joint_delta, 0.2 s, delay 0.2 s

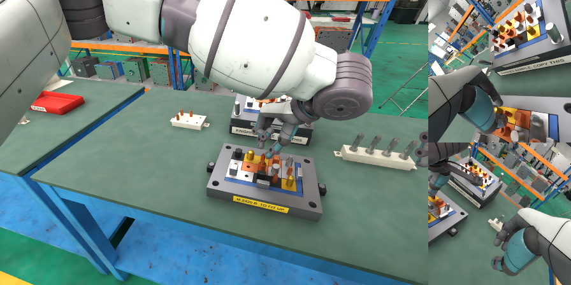R joints 147 78 -95 130 78 -72 45, 624 -301 171, 0 0 -100, 98 18 0, 23, tips 21 37 153, 33 79 155, 9 80 155. L joints 149 17 -112 108 79 -101 121, 704 11 83, -8 18 -98, -77 -64 -5, 8, tips 21 -37 153, 24 -77 155, 8 -54 86. Torso joints 283. Base. Camera 261 25 425, 76 23 -61, 29 -96 0

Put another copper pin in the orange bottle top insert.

R501499500500500499500501t499499500m500500500 L550578514515470552328502t500501500i499497500m500500507 B500500500
